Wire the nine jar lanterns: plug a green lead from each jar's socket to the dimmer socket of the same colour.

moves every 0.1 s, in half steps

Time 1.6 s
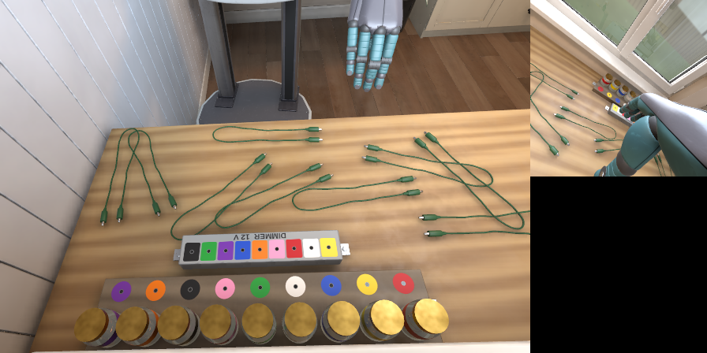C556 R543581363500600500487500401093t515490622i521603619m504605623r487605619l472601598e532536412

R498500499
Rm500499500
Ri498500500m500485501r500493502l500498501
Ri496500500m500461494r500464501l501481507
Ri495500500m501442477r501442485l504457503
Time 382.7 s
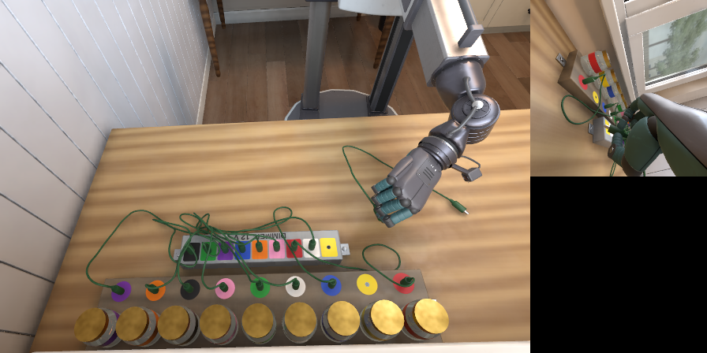C556 R543625312436576494465464414000t517536605i520556603m507532570r492529564l483531556e584590365

R466494482517468511500
R466492482517466511500
R464492481517466511500
R466494482518468510500
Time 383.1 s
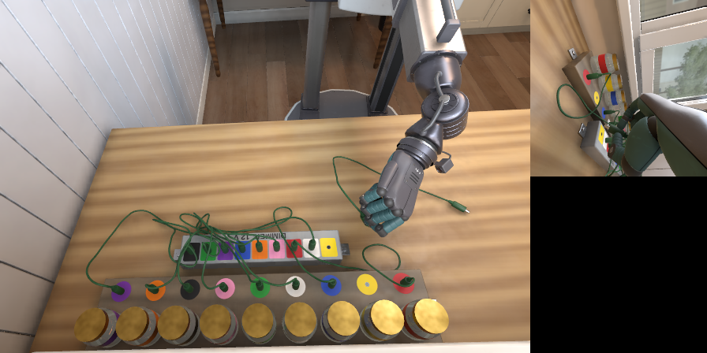C556 R536623308431572487490474404000t517536605i520556603m507532570r492529564l483531556e573588366

R464496481519468511500
R466496482518466513500
R467496483517468511500
R469496484515470510500
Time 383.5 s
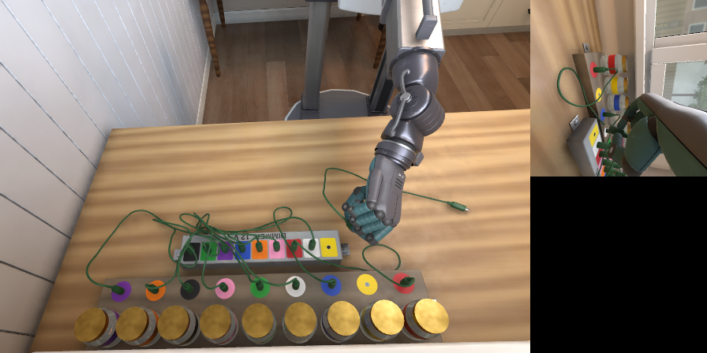C556 R529622304429568481514487402000t517536605i520556603m507532570r492529564l483531556e563586365

R467496483515472510500
R467498483514476509500
R470502486510482506500
R477504486507486504500
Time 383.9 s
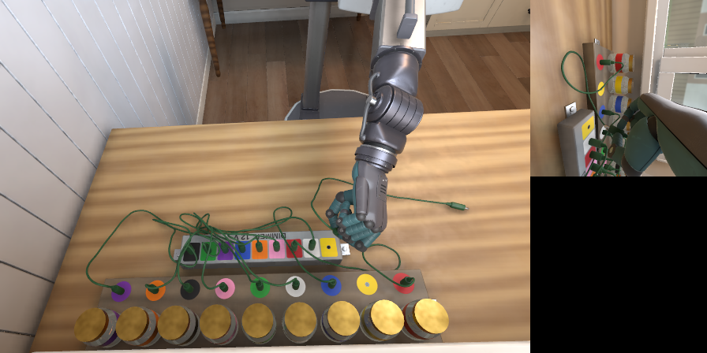C556 R523622300429566475532498405000t517536605i520556603m507532570r492529564l483531556e554584362

R485504493503492503500t503515490i503486491
R493502496t503510493i502490494
Rt502508495i501492496
hold
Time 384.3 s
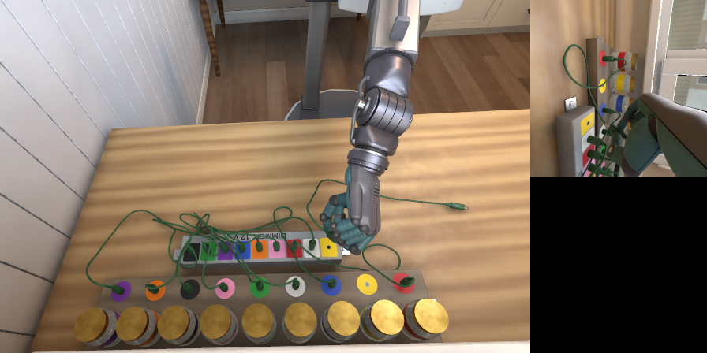C556 R521622299429565473535499406000t519536605i519556604m507532570r492529564l483531556e551584361

hold
hold
R498514499497500513500t500510493i502490493
R500528497492500525500
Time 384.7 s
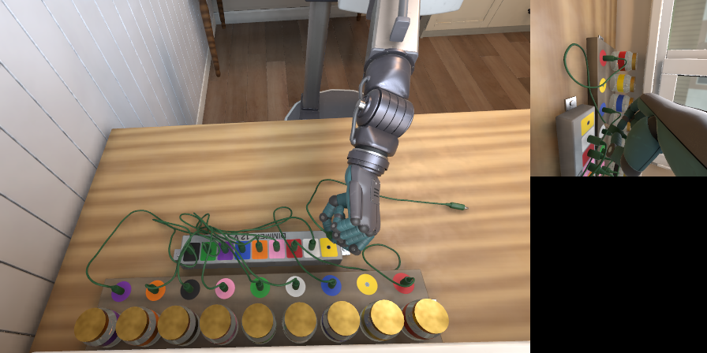C556 R521623299427563473535500406000t519536605i519556604m507532570r492529564l483531556e552585362

R501532496490500528500t501512492i502488492
R500526497491500524500t501510493i499489493
R501520498493498518500
R501514498497498510500
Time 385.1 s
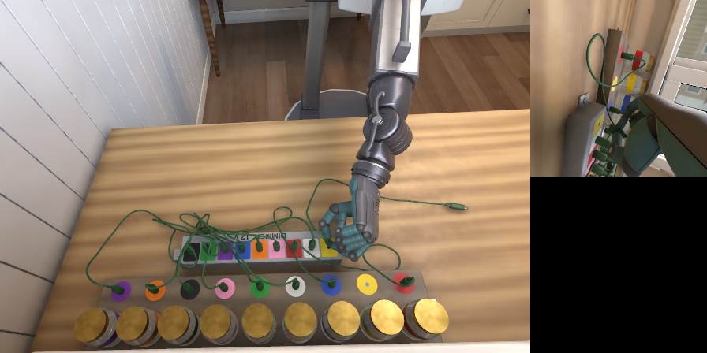C556 R521628299418548469535500406000t518536605i520556604m507532570r492529564l483531556e556596363

hold
R500502500500500503500
R500500500
hold
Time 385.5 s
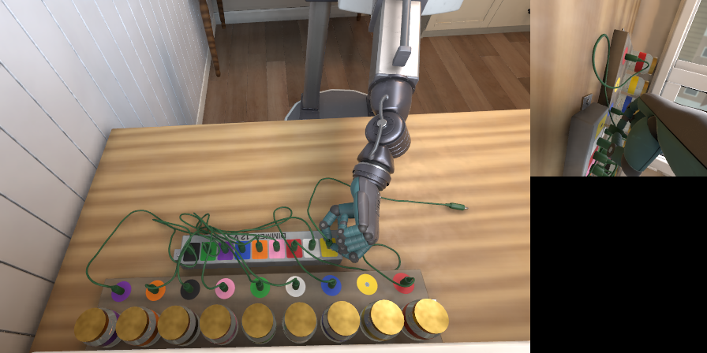C556 R521629298417545469535500406000t518536605i520556604m507532570r492529564l483531556e557597363

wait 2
R497500500
hold
R497500500
hold
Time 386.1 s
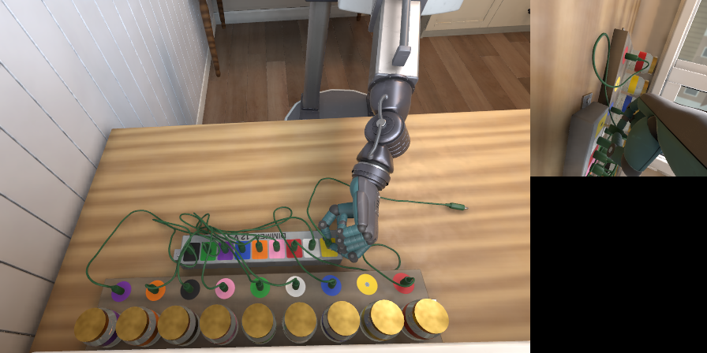C556 R520629299417545469535500406000t518536605i520556604m507532570r492529564l483531556e557597363

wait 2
R498502499
R498504499
R498506499
R500506500
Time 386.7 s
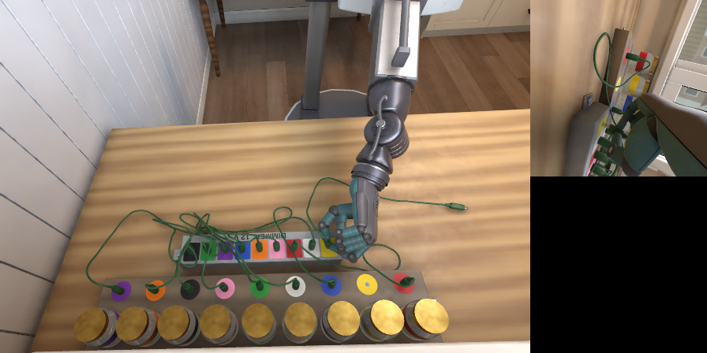C556 R520630298417545469535500406000t518536605i520556604m507532570r492529564l483531556e556598363

R500506500
R502504501
R502504501
R502504501t502511493i502489492
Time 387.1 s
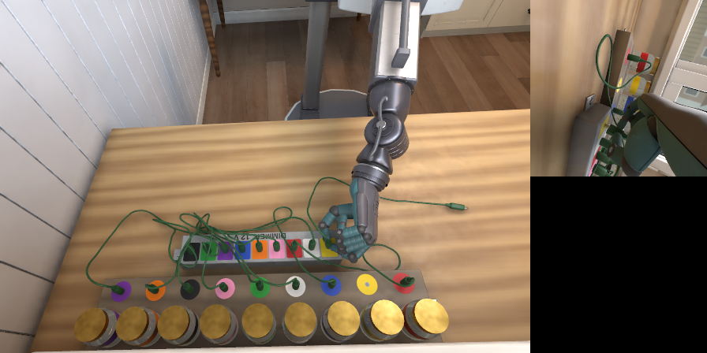C556 R521630299417545469535500406000t518536605i520556604m507532570r492529564l483531556e557598363

R502506501t502513492i502487491
Rt502515490i503485489
Rt503517489i504484488
R498504499t503519487i504482486
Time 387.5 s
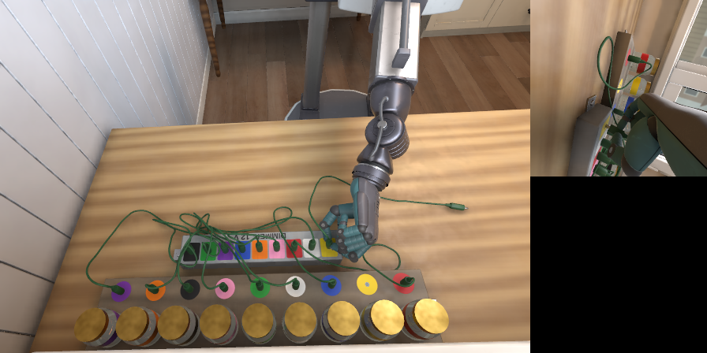C556 R521631299417545469535500406000t518536605i519556603m507532570r492529564l483531556e557599363

Rt504521485i505481485
hold
hold
R498506499t503521485
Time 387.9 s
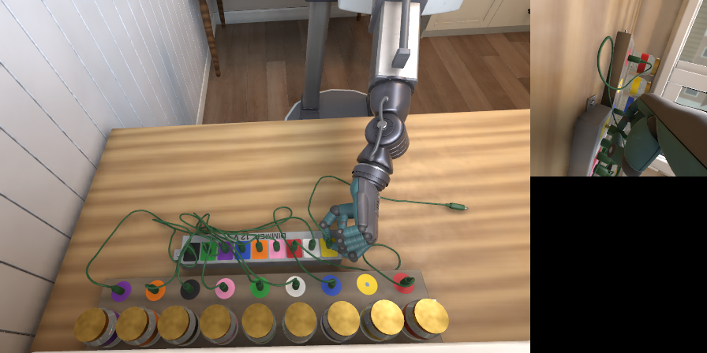C556 R521631299417546469535500406000t518536605i519555603m507532570r492529564l483531556e557599363

R501506498
R503508500
R504508501
R501508498
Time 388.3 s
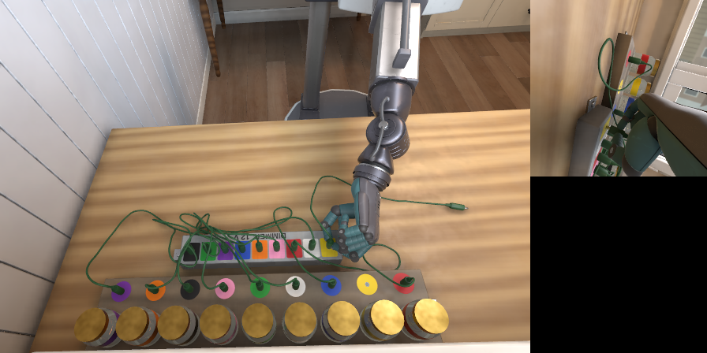C556 R522631299417545468536500407000t517536605i519556603m507532570r492529564l483531556e558599364

R498510499
hold
hold
hold
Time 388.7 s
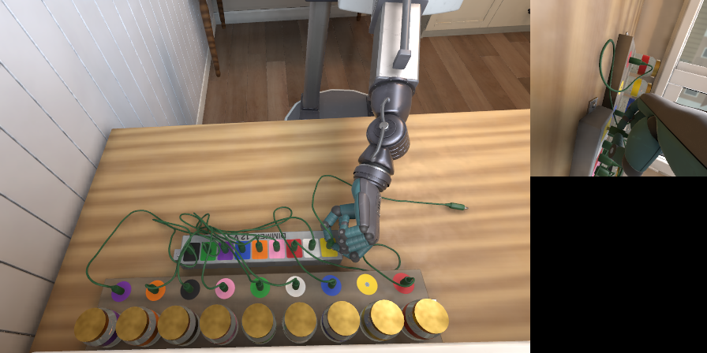C556 R522631299417545469536500407000t516536605i519556603m507532570r492529564l483531556e558599364

R500510500t506527478i506477478
R502514501t507528476i507476476
R497518500i507476475
R493520496
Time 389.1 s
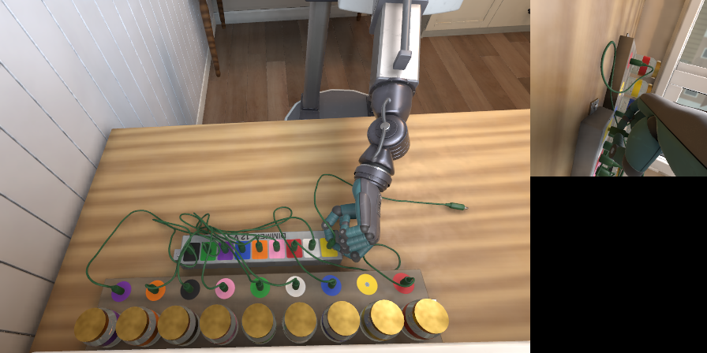C556 R522632300417545468536500407000t516537605i519556603m507532570r492529564l483531556e558600364

R494520498t506528475i507475475
R497520497
R498516499
hold
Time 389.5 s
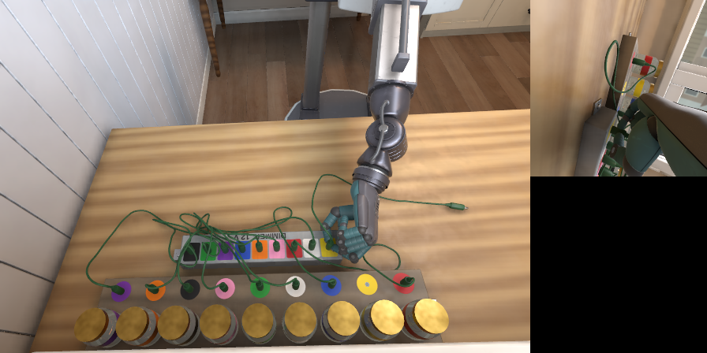C556 R522633300417545468535500407000t515537605i519557604m507533570r492529564l483531556e558601364

hold
R498506499
R498500499
R498496499
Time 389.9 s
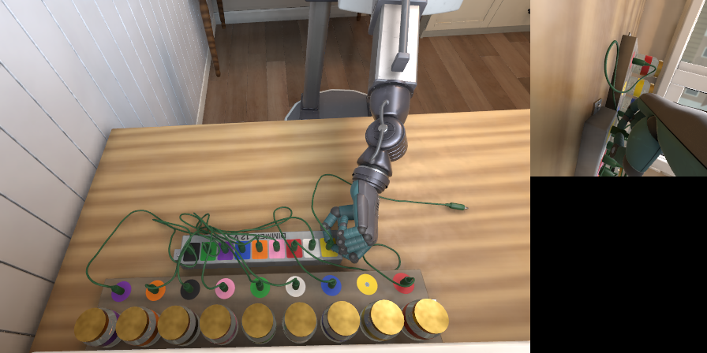C556 R522633300417546469535500406000t515537605i519557604m507533570r492529564l483531556e558601364

hold
R500496500t506526477i507475477
hold
Rt506527475i507475475
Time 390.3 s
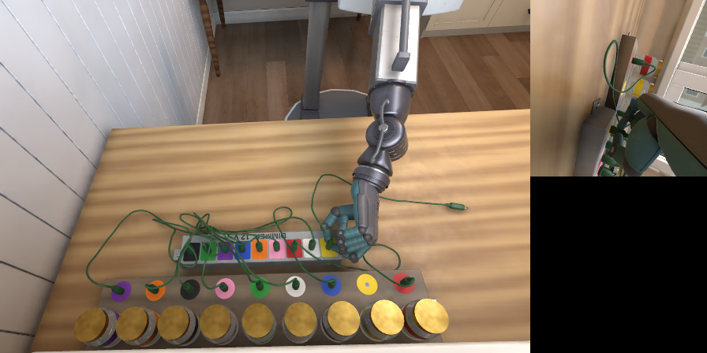C556 R522633300417545469535500406000t516537605i519557604m507532570r492529564l483531556e558600364

hold
Rt504522482i505479482
R498500499t501509495i501492495r500500499
Rt500499500i500501500r500500499
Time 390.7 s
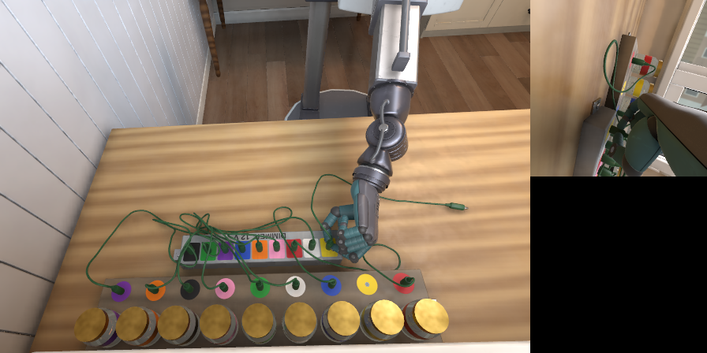C556 R522633299417545469535500407000t516537605i519557604m507532570r492529564l483531556e558600364

Rr499500500
R502498501t500499499i500501500r499500500
R509494505t500499499i500501500r500500499
R519492508t500497500i499502500r500500499
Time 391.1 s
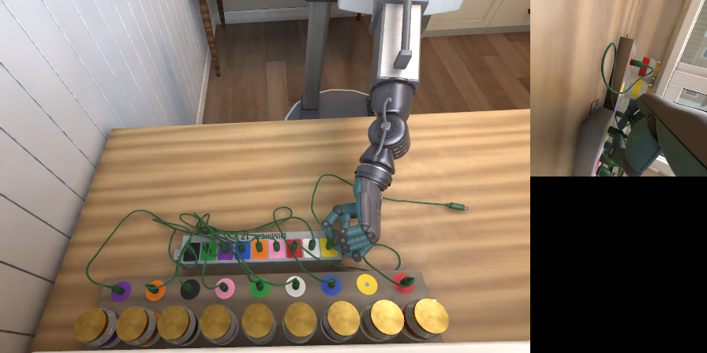C556 R523632300417545469536500407000t516535605i519559604m507533570r492528564l483531556e559600365

R524492509t501494501i499507501m500500504r500500503l500499503
R522492508t501494500i499507501m500501507r500499505l500500505
R513496503m499502512r499502509l499501510
Rt501499498m499502508l500501509
